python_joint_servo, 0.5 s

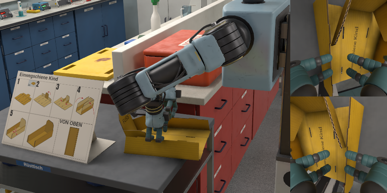R joints 36 47 -61 102 -112 73 -55, 409 -144 55, -5 31 -95, 16 -94 -31, 29, tips 19 -25 109, 19 20 107, -19 20 107, -19 -25 110. L joints 63 34 -99 108 -120 57 -1, 371 15 56, 5 -31 -95, 15 -94 31, 29, tips 19 25 109, 19 -20 107, -19 -20 107, -19 25 109. Torso joints 784. Base. Camera -225 1252 723, 43 -83 -34, -89 -44 -5
right.servo_j([0.623, 0.817, -1.056, 1.782, -1.946, 1.271, -0.956])
right.gripper.move(0.029)
right.move_thumb(0.019, -0.025, 0.109)
right.move_index(0.019, 0.020, 0.107)
right.move_middle(-0.019, 0.020, 0.107)
right.move_ring(-0.019, -0.025, 0.110)
left.servo_j([1.092, 0.590, -1.728, 1.884, -2.095, 0.993, -0.012])
left.gripper.move(0.029)
left.move_thumb(0.019, 0.025, 0.109)
left.move_index(0.019, -0.020, 0.107)
left.move_middle(-0.019, -0.020, 0.107)
left.move_ring(-0.019, 0.025, 0.109)
torso.move(0.784)
base.move(0.000, 0.000, 0.000)

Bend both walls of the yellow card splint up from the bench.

right.servo_j([0.643, 0.868, -1.064, 1.773, -1.975, 1.308, -0.977])
right.gripper.move(0.039)
right.move_thumb(0.019, -0.026, 0.109)
right.move_index(0.019, 0.033, 0.114)
right.move_middle(-0.019, 0.033, 0.114)
right.move_ring(-0.019, -0.026, 0.109)
left.servo_j([1.140, 0.656, -1.774, 1.931, -2.068, 1.059, -0.025])
left.gripper.move(0.038)
left.move_thumb(0.019, 0.025, 0.110)
left.move_index(0.019, -0.033, 0.114)
left.move_middle(-0.019, -0.033, 0.114)
torso.move(0.782)
